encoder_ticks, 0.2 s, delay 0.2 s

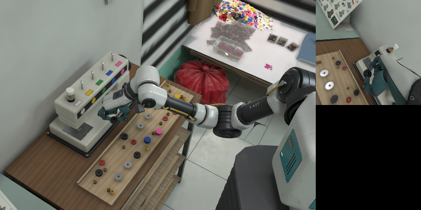R joints 18 20 104 19 -83 6, 520 -331 182, 1 0 -100, 100 -1 1, 10, tips 18 28 107, 18 64 108, 6 44 64, -10 41 57, -22 41 52. Torso joints 390. Base. Camera 439 495 1207, -5 -66 -75, -100 0 7
2254,2280,3234,2262,1100,2112,10,18,28,107,18,64,108,6,44,64,-10,41,57,-22,41,52,390,0,0,2048

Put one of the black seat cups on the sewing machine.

2438,2290,3118,2165,1003,2229,0,18,32,104,19,58,106,6,44,63,-10,42,57,-22,42,51,390,0,0,2048
